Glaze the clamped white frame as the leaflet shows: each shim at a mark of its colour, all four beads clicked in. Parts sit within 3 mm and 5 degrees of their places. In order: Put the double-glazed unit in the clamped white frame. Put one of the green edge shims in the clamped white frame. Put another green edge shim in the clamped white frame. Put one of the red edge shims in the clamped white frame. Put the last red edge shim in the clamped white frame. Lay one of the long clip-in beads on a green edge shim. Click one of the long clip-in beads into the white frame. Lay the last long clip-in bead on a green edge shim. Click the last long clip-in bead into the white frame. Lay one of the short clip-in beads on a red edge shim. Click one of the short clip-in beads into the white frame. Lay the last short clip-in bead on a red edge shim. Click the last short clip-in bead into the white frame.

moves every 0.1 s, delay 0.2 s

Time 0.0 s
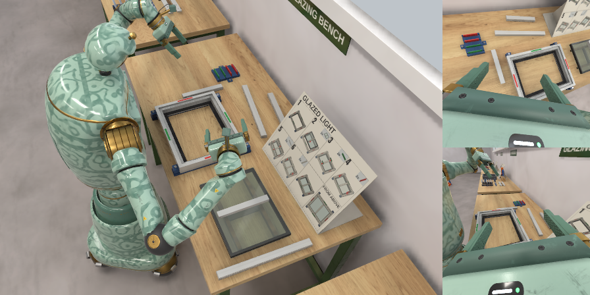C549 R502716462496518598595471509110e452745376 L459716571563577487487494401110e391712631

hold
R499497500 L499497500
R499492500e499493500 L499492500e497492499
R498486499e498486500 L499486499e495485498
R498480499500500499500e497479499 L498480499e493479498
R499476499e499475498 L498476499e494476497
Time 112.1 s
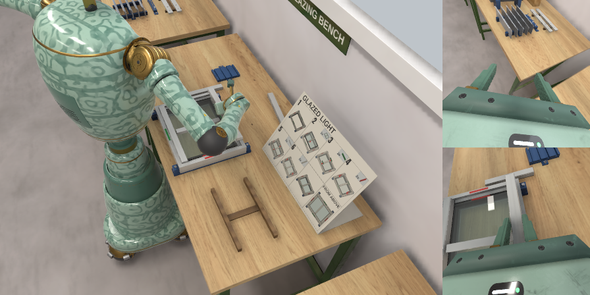C549 R498765535474568569593500536025e490702434 L347741668521557579597500475080e280671600

hold
hold
hold
hold
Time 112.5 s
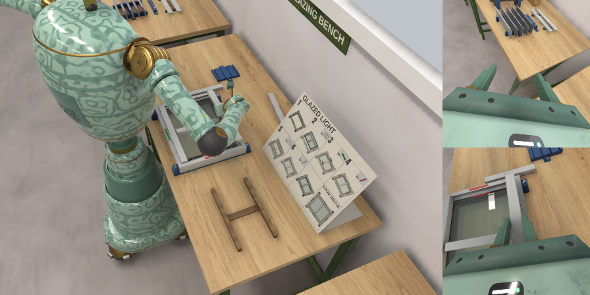C549 R498766535473568568593500537025e491702434 L348741668521557579597500475080e280671600

hold
R499505499501500500500
R498510500
R498511501501500500500
R499508502
R498506504
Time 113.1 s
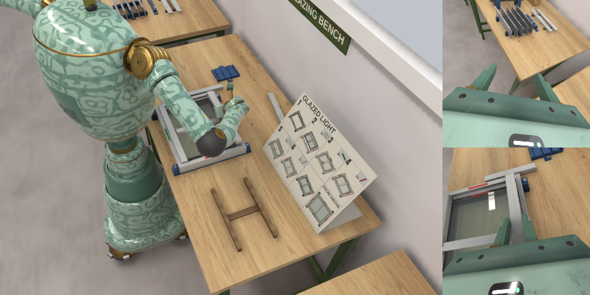C549 R497769535473568569593500537025e489705435 L348741668521557579597500475080e280671600

R498504505501500500500
R499505503503500501500
R500505501504501502500
R502504501503501501500
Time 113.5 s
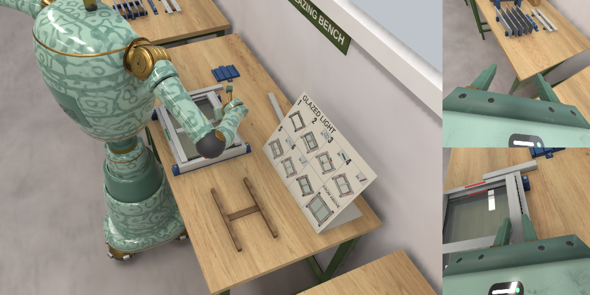C549 R497771537473567569593500537025e488708436 L348741667521557579597500475080e280671600

R503502501
R502502501
R502502501500500500510
R501502501500500500509
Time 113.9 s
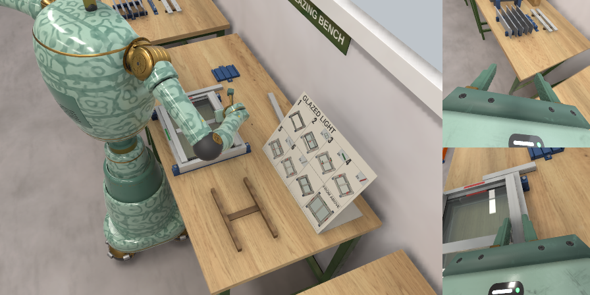C549 R497773537472564572593500536025e487709436 L347741668521557579597500475080e280671600

R500500501
R499496499
R499492498
R499491498
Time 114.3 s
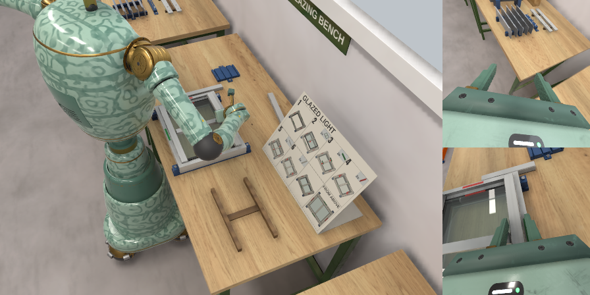C549 R498773537472564572593500536034e487709436 L348741668520557579597500475080e280671600

R499491499
hold
hold
hold
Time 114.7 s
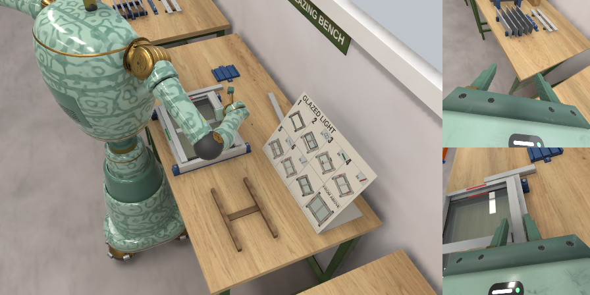C549 R497770536472564572593500536034e488707435 L348741668520557579597500475080e280671600

R500499500500500500466
hold
hold
hold
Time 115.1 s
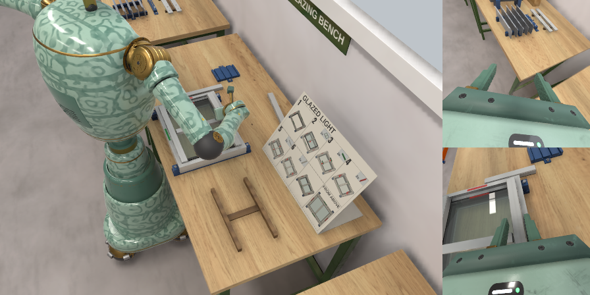C549 R497769536472564572593500536005e488707435 L348741668521557579597500475080e280671600

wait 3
R500501500
R500503500
R500504500
R500505500
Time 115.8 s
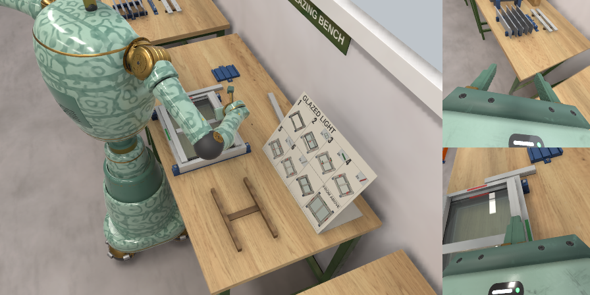C549 R497770536472564572593500536000e488707435 L348741668521557579597500475080e280671600

R500505499
R500506499
R500509499
R500511499
